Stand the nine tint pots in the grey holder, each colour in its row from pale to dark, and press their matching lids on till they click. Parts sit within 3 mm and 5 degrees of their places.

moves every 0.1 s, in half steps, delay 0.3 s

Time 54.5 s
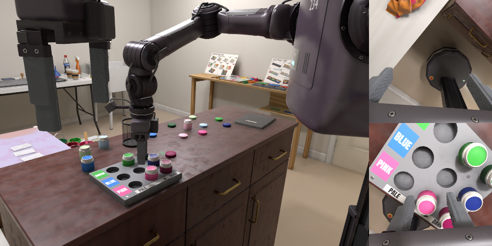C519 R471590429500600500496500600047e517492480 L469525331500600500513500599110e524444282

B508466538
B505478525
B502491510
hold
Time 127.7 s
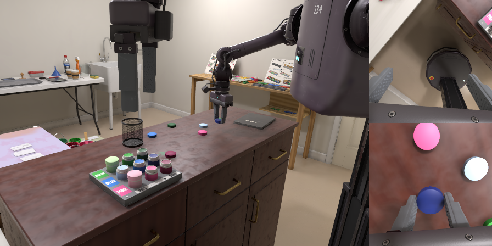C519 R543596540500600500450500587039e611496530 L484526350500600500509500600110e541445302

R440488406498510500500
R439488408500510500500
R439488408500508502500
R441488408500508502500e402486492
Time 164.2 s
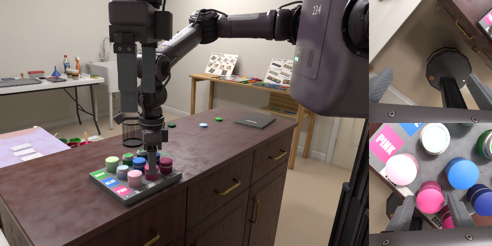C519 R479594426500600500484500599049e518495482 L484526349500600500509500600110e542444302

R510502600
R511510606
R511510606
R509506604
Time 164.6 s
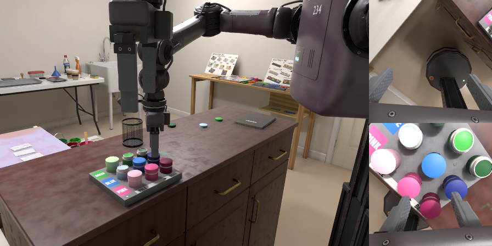C519 R480587438500600500484500599060e523489492 L484526349500600500509500600110e542444302

R509506604e543494550
R511508604e541494541
R512508602e539496537
R510506602
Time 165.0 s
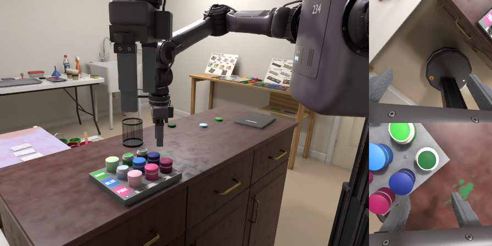C519 R482589461500600500484500599060e533489507 L484526350500600500509500600110e542444302

R509506604
R511508604
R512508602
R512506602
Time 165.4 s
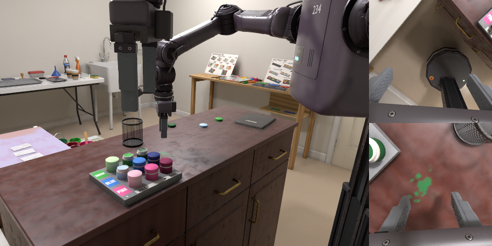C519 R484591485500600499484500599060e543488517 L484525350500600500509500600110e542444302

R512506602e515500507
R510508602
R508506602
R512506602e504518503
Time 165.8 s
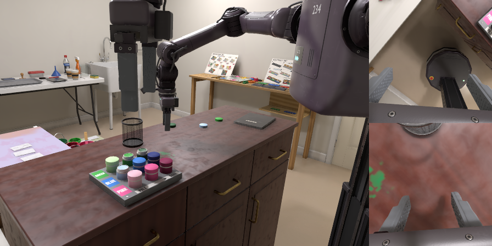C519 R486593508500600499484501599060e552490522 L484526350500600500509500600110e542444302

R512506602
R513506599
R508506589
R506514569
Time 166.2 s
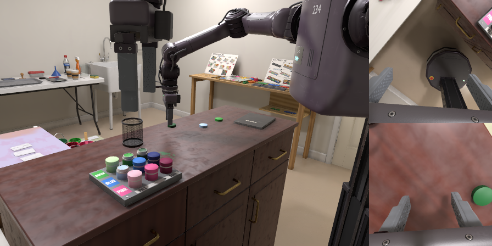C519 R488595531500600499483501599060e554491524 L484526350500600500509500600110e542444302

R505520546
R503514523
R503502505
hold
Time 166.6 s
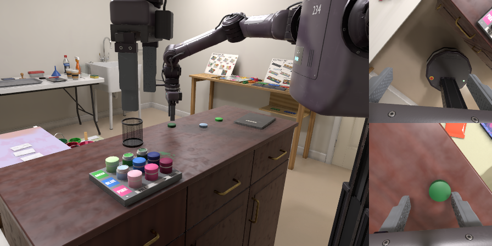C519 R489597551500600499484501599060e551495522 L484525350500600500509500600110e542444302

hold
hold
hold
hold
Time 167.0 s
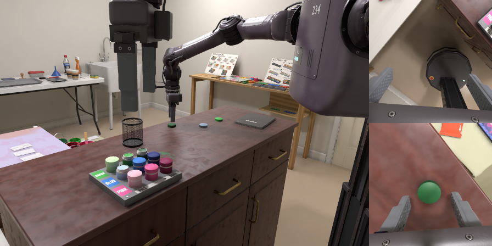C519 R490599555500600499484500599060e550497521 L484526350500600500509500600110e542444302

R502498492
hold
hold
hold
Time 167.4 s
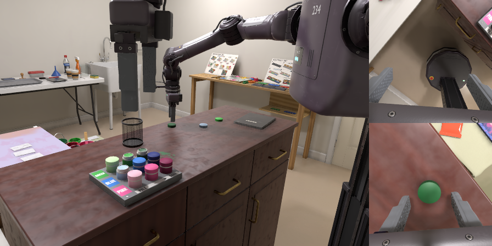C519 R490599555500600500484500599060e550497521 L484526350500600500509500600110e542444302

R504512499
R506528499
R505532497
R502524498
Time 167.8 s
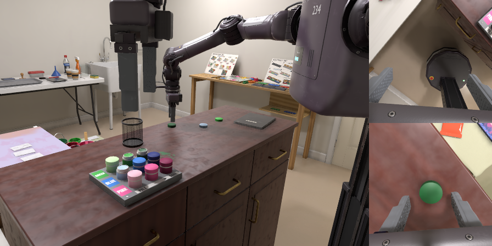C519 R490600554500600500484500599060e550497521 L484526350500600500509500600110e542444302

R502514498
R503506496500500500460
R503502496500500500460
R505500497502500500460
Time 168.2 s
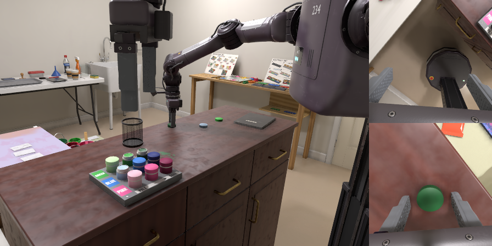C519 R490606554500600499484501599060e548501520 L484526350500600500509500600110e542444302

R505498497502500500460
R502498498500500500460
R502498498500500500490
R503498496500500500490
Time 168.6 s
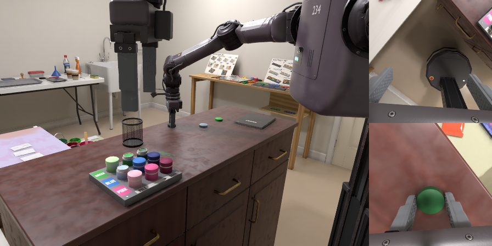C519 R490607554500600500484500599039e547501519 L484526350500600500509500600110e542444302

R503498496500500500490
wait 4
R504470493
R506444483
R508446459
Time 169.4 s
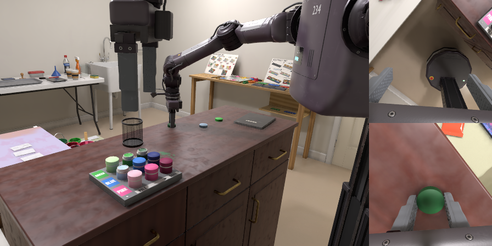C519 R490607554500600500484500599039e547502519 L484526350500600500509500600110e542444302

R512464431
R512476413
R508482402
R504484399
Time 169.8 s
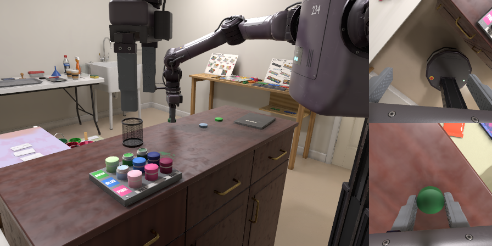C519 R490599550500600500484500599039e553496523 L484526350500600500509500600110e542444302

R500486398
R496486399
R492486398
R488486400e465494483
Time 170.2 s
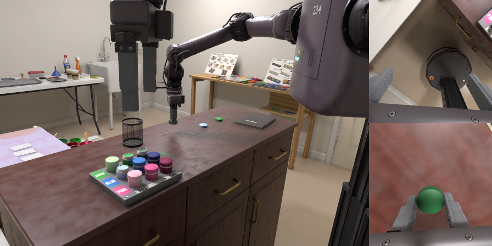C519 R492595530500600500484500599039e559493526 L484526350500600500509500600110e542444302

R486486401e455490479
R479486402
R475486401
R473486405
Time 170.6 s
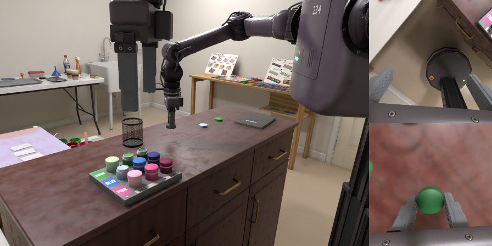C519 R490593507500600500484500599039e555493525 L484526350500600500509500600110e542444302

R468486406
R464486407e435498448
R460486408e434496442
R458486416e441496439
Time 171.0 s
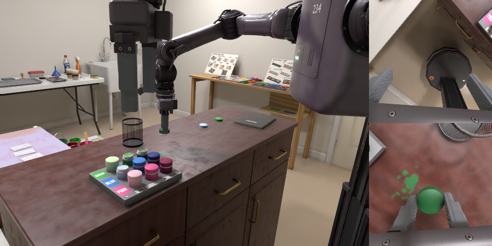C519 R484590486500600500484500599039e545492518 L484526350500600500509500600110e542444302

R459490422e446484436
R466500438e454488437
R476510456
R490512480
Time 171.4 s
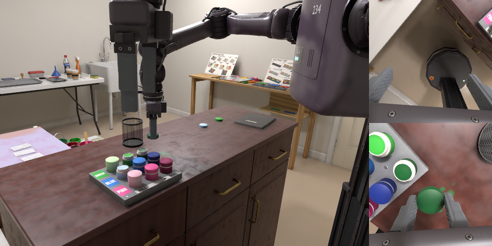C519 R475587466500600500484500599039e532492506 L484526349500600500509500600110e542444302

R499504496
hold
hold
hold
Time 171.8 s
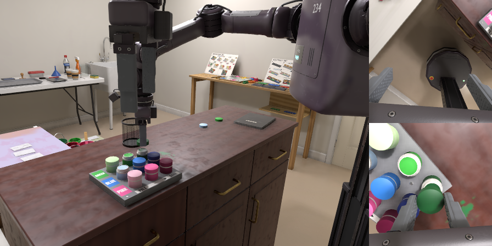C519 R469588456501600500483500599039e525491496 L484526349500600500509500600110e542444302

hold
R502498502
R501498504
hold
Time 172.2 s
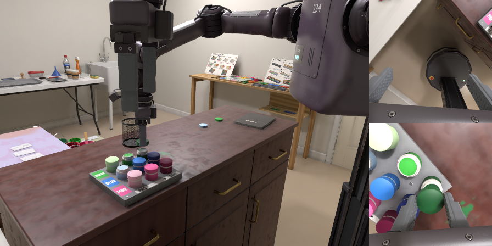C519 R469589456500600500484500599039e525491496 L484526349500600500509500600110e542444302

hold
hold
R504516501
R502532500
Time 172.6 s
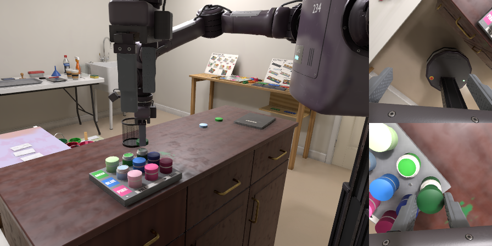C519 R469588456500600500484500599039e525491496 L484526349500600500509500600110e542444302

R502532500
R502522502
R504518501
R504516501
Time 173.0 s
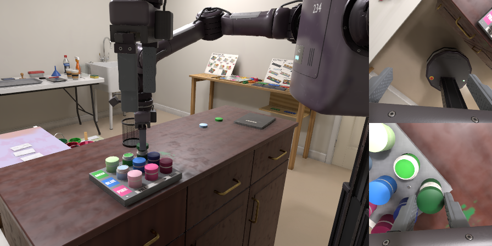C519 R469593456500600500484500599039e524493495 L484526349500600500509500600110e542444302

R504512501
R504514501
hold
R504512503
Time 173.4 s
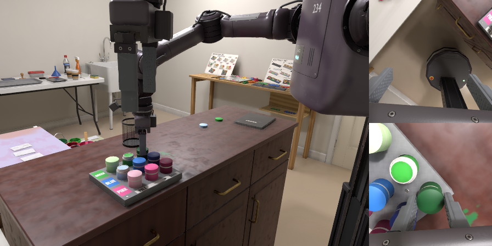C519 R469596456500600500484500599039e524495495 L484525349500600500509500600110e542444302

R504496501
R504482501
R504480501
R504488501
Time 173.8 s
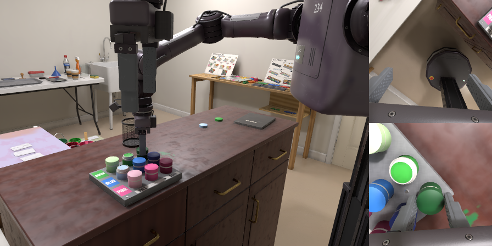C519 R469597456500600500484500599039e524496494 L484526349500600500509500600110e541444302

hold
hold
R502498500
R502500500
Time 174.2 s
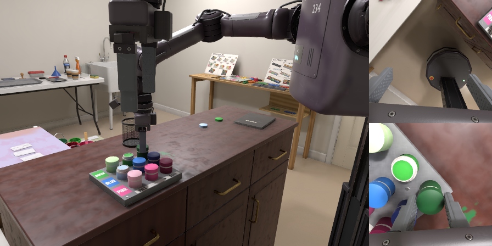C519 R469594456500600500484500599039e524494495 L484526349500600500509500600110e542444302

R502508500
R504516501500500500510
hold
R502502502
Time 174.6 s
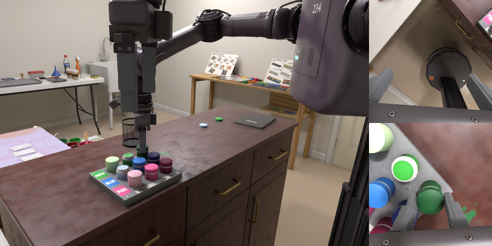C519 R469594456500600500484500599039e524494495 L484526349500600500509500600110e542444302

hold
hold
hold
hold
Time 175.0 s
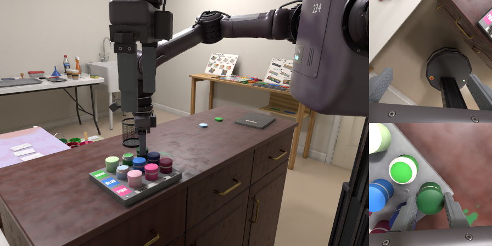C519 R469597456500600500484500599044e524496495 L484526349500600500509500600110e542444302

hold
R506470501
R509444508500500502511
R519448528e519468528 Le497500505
R534468552
R544488572
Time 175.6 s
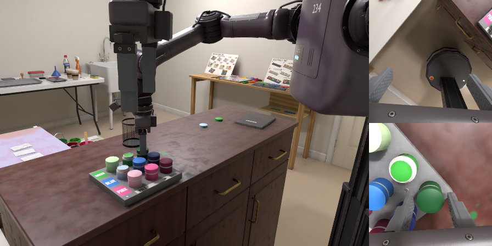C519 R469596456501600500484500599049e525495495 L484526349500600500509500600110e542444302

R552504586
R555510591
R555508589
R556508587e562498547
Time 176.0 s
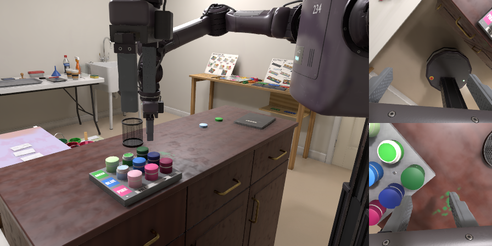C519 R475587467499600500484500599060e532489506 L484526349500600500509500600110e542444302

R556508587e561496541
R554508587
R554508587
R555510589
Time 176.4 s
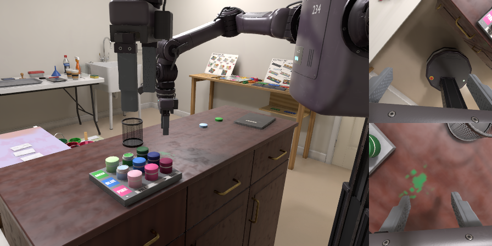C519 R487589487499600500484500599060e547490520 L484526350500600500509500600110e542444302

R555508589
R556508587
R554508587
R554508587
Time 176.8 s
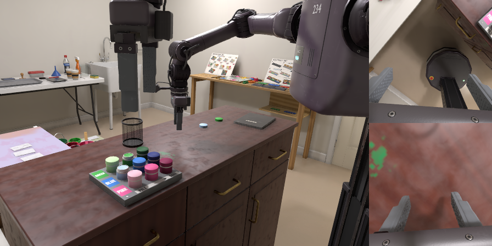C519 R499591507499600500483500599060e563491528 L484526350500600500509500600110e542444302

R554508587
R556508587
R554506585
R551506582
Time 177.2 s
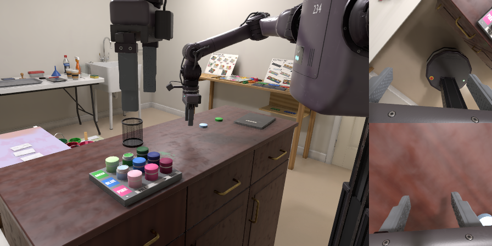C519 R510593527499600499483500599060e578493532 L484525350500600500509500600110e542444302

R548508575
R539516559
R526522542
R514514519
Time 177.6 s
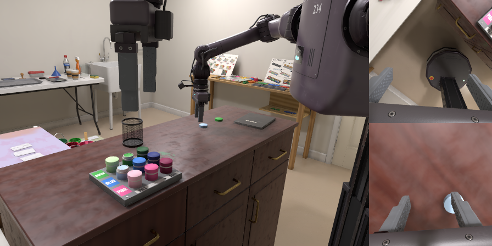C519 R522595546500600499483501599060e588494533 L484525350500600500509500600110e542444302

R504502503
hold
hold
hold
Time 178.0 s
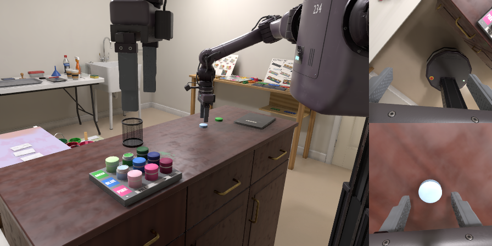C519 R528599556500600499483501599060e590495533 L484526350500600500509500600110e542444302

R502498498
hold
R501498496
hold
hold
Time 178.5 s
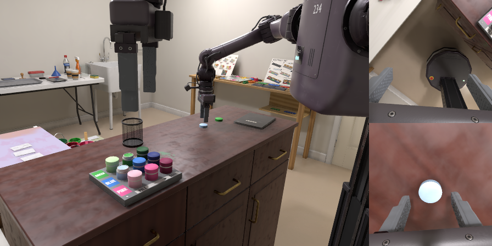C519 R528599556500600500484500599060e590495533 L484526350500600500509500600110e542444302

hold
R503512496
R503528496
R502530498
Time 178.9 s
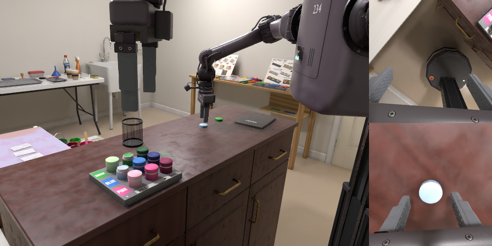C519 R528599556500600500484500599060e590495533 L484526350500600500509500600110e542444302

R502524498
R502514498
R502506498500500500460
R502502498502500500460
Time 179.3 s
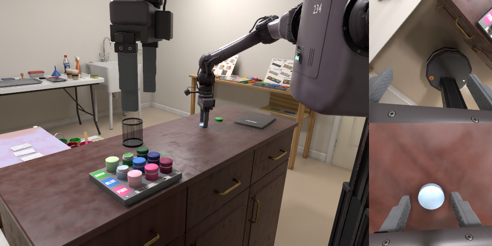C519 R528605556500600500484500599060e587495533 L484526350500600500509500600110e542444302

R502500498502500500460
R502500498
hold
R501498496500500500460
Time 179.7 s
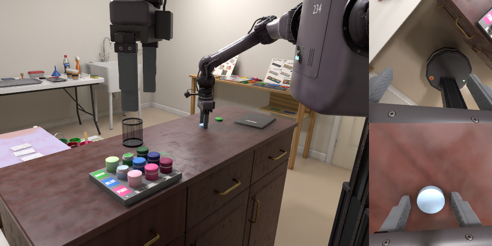C519 R528607556500600500483500599060e586496533 L484526350500600500509500600110e542444302

R501496496500500500490
R502496498500500500490
R502498498500500502490
hold
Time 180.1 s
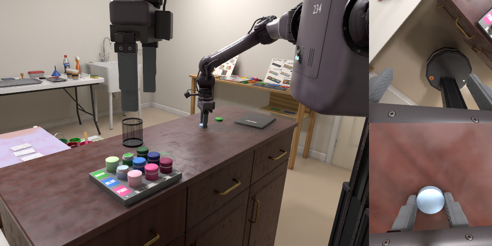C519 R528607556500600500484500599039e586496533 L484526350500600500509500600110e542444302

R502498498500500500500
hold
hold
R500468492
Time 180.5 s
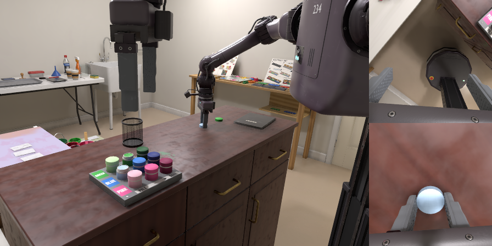C519 R528607556499600500484500599039e586496533 L484526350500600500509500600110e542444302

R493442482
R482448458
R469468432
R456480415
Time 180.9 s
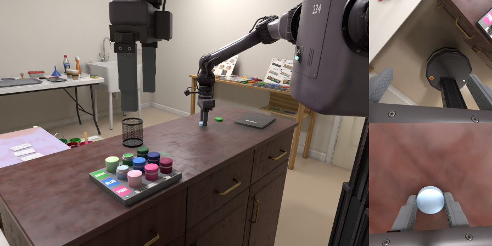C519 R527603555499600500484500599039e588495533 L484526350500600500509500600110e542444302

R450486406
R451488402
R453490403
R452488404e435492491 Le497500505
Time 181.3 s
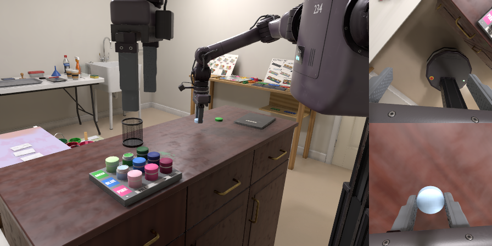C519 R520597540499600500484500599039e587494533 L484526350500600500509500600110e542444302

R453488403
R450486404
R453488403
R453488403
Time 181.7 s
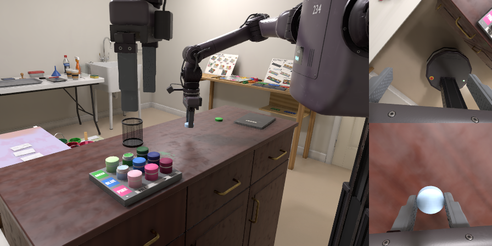C519 R508594518499600500484500599039e576494532 L484526350500600500509500600110e542444302

R451488402
R452488404e418496461
R452490404e418492453
R450488404
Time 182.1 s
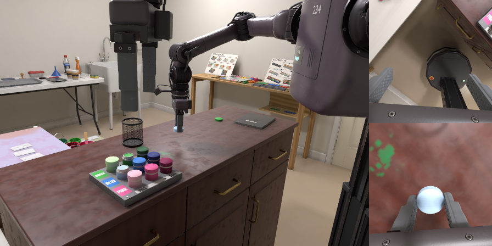C519 R497592497500600500484500599039e561493527 L484526350500600500509500600110e542444302

R452488404
R452488404
R454490405
R452490404498500500500e433492417 Le495500503
